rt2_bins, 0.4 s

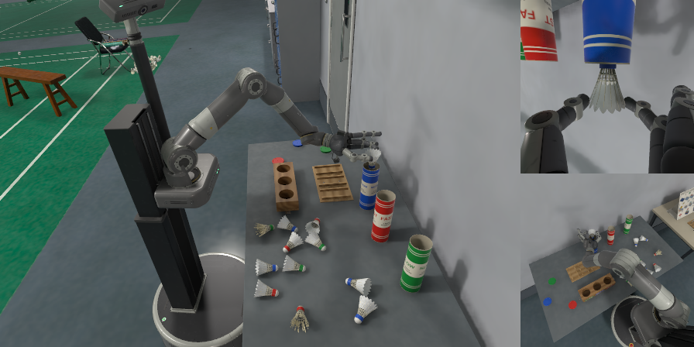R 811 202 294, 92 -37 -9, 38 93 2, 59, tips 0 -43 176, 30 113 166, 0 39 178, -30 106 171. Base. Camera 580 -1069 1133, -16 79 -59, 99 12 -9

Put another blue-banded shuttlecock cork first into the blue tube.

0 128 128 96 128 128 128 182 128 128 128 128 128 128 128 128 128 128 128 128 128 128 128
